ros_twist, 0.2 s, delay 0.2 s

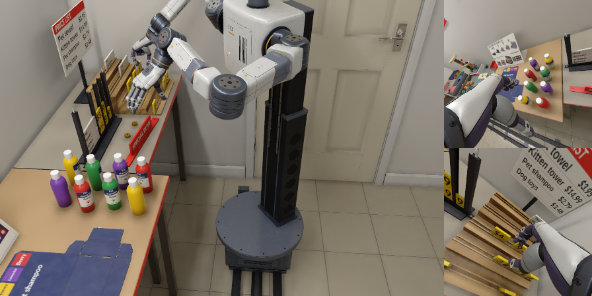R 286 -621 978, 2 -1 -100, 80 -59 2, 35, tips 15 22 125, 24 72 126, 6 72 125, -10 40 66, -22 39 59. L 502 13 1148, 0 0 -100, -100 0 0, 96, tips 15 12 123, 21 -106 124, 4 -106 125, -13 -107 122, -28 -104 102. Base. Camera 884 1160 1855, -40 -69 -61, -86 52 -2

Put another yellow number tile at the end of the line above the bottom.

right_twist: {linear: {x: -0.187, y: -0.107, z: -0.112}, angular: {x: 0.03, y: 0.02, z: 0.00}}
right_gripper: {position: 0.036}
right_thumb: {thumb_x: 0.000, thumb_y: 0.000, thumb_z: 0.000}
right_index: {index_x: 0.000, index_y: 0.000, index_z: 0.000}
right_middle: {middle_x: 0.000, middle_y: 0.000, middle_z: 0.000}
right_ring: {ring_x: 0.000, ring_y: 0.000, ring_z: 0.000}
right_little: {little_x: 0.000, little_y: 0.000, little_z: 0.000}
left_twist: {linear: {x: 0.000, y: 0.000, z: 0.000}, angular: {x: 0.00, y: 0.00, z: 0.00}}
left_gripper: {position: 0.096}
left_thumb: {thumb_x: 0.000, thumb_y: 0.000, thumb_z: 0.000}
left_index: {index_x: 0.000, index_y: 0.000, index_z: 0.000}
left_middle: {middle_x: 0.000, middle_y: 0.000, middle_z: 0.000}
left_ring: {ring_x: 0.000, ring_y: 0.000, ring_z: 0.000}
left_little: {little_x: 0.000, little_y: 0.000, little_z: 0.000}
cmd_vel: {linear: {x: 0.000, y: 0.000}, angular: {z: 0.00}}
